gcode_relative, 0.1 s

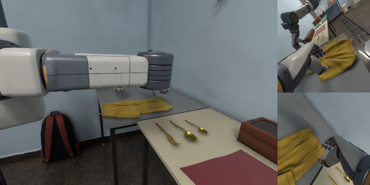R 683 -36 892, -1 2 -100, 100 9 -1, 46, tips 15 16 124, 21 77 125, 4 78 125, -13 78 122, -28 79 109. L 530 182 877, -1 -27 -96, 4 96 -27, 43, tips 15 -18 124, 21 -76 126, 4 -76 125, -13 -77 121, -27 -79 109. Camera 144 -613 1142, 54 78 -31, 82 -57 0

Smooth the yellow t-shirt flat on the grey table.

T1 G91 G1 X-6.6 Y-9.4 Z6.0 A0.1 B-0.2 C0.7 S37.3
T1 M100 (thumb) 1.0 8.0 -1.0
T1 M100 (index) 0.0 -4.2 -1.0
T1 M100 (middle) 0.0 -2.5 -1.0
T2 G91 G1 X10.8 Y4.5 Z-0.8 A-1.0 B-0.1 C0.6 S43.4
